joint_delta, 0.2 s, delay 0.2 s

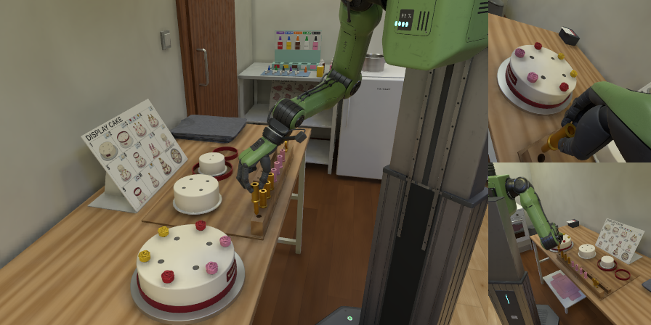R joints -31 25 122 -57 37, 320 -280 165, 0 0 -100, 95 -30 1, 14, tips 16 31 124, 24 61 125, 6 60 125, -10 42 56. Torso joints 930. Base. Camera 856 431 676, -52 -73 -44, -81 59 -3

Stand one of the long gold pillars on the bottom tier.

R692434452358440486t501515496i499493498m499492497r500501499 B500500500
